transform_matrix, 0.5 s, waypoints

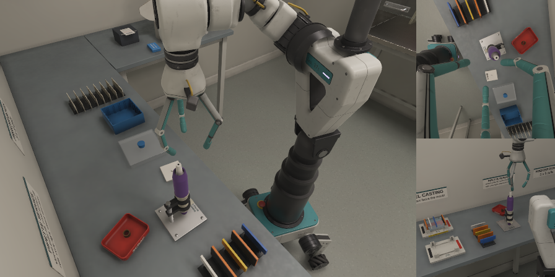R 461 94 295, 0 1 -100, 86 -50 0, 74, tips 0 -44 200, 38 22 200, -37 22 200. Camera 529 512 732, -19 -68 -71, -96 26 1
matrix: 0.504 0.864 0.003 0.461 0.864 -0.504 0.011 0.094 0.011 -0.003 -1.000 0.295; gripper: 0.074; thumb: 0.000 -0.044 0.200; index: 0.038 0.022 0.200; middle: -0.037 0.022 0.200

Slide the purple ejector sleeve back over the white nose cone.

matrix: 0.431 0.903 0.003 0.416 0.903 -0.431 0.005 0.061 0.006 0.000 -1.000 0.312; gripper: 0.090; thumb: 0.000 -0.051 0.199; index: 0.044 0.026 0.199; middle: -0.044 0.026 0.199
